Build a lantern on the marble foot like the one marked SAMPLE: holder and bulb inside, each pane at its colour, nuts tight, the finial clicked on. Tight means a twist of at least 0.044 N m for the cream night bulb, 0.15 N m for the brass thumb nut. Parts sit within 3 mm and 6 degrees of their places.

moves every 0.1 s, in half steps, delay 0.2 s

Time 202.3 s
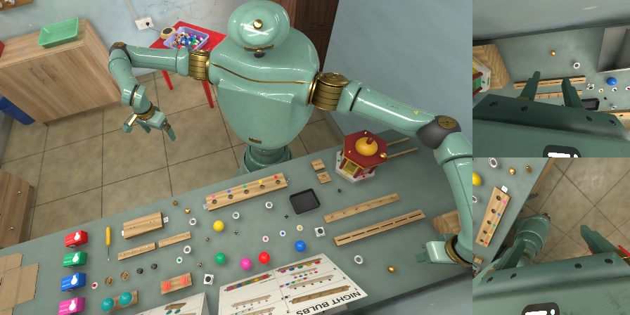C559 R403685390500600500409500541110e372639455 L615703273501600501400501507044e619647345

L502590502
L500588502
L500588502
L500588502
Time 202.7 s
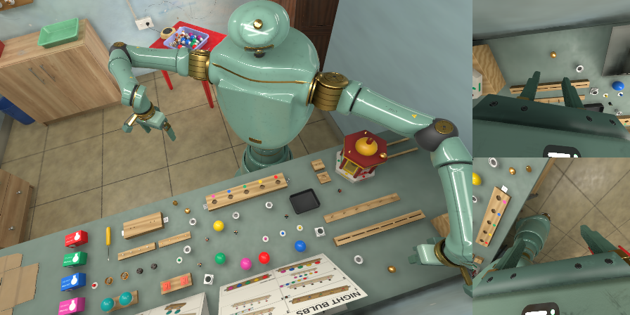C559 R403685389500600500409500541110e372639455 L615719273501600501400501507044e618651344

L500590502
L500590502
L500588502
L500582502e470530475
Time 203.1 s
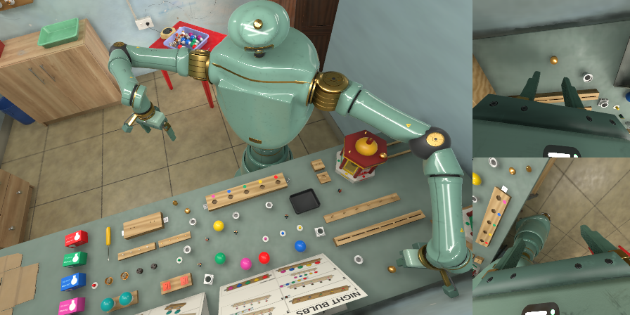C559 R403685390500600500409500541110e372639455 L615739274501600501400501507044e614657340

L500550502
L500514500
hold
hold
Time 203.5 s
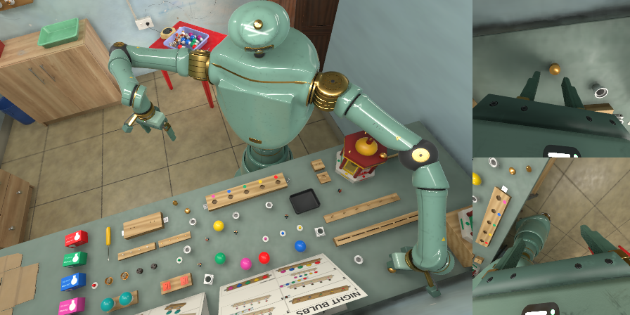C559 R403685389500600500409500541110e372639455 L615752274501600501400501507044e610661336

L498500500500514500500
L498500498500530500500
L498500498500534500500
L498498498500534500500
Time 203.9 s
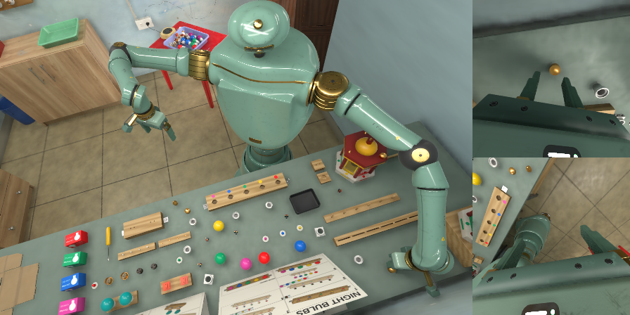C559 R403685390500600500409500541110e372639455 L615752274501600501401501512044e610661336

L498498498500536500500
L498500500500536500500
L500500500500534500500
L498498498500534500500
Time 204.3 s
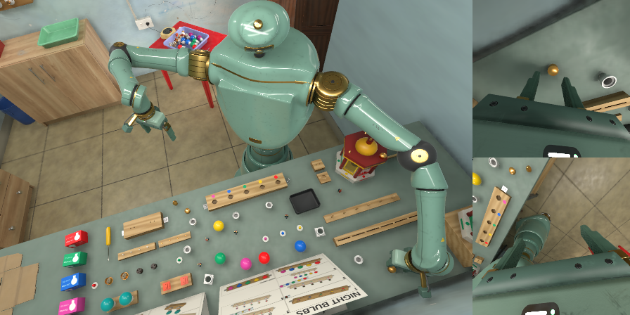C559 R403685390500600500409500541110e372639455 L614752273501600501409500541044e609662336

L498500498500534500500
L498500498500534500500
L498500500500536500500
L498498500498536500500
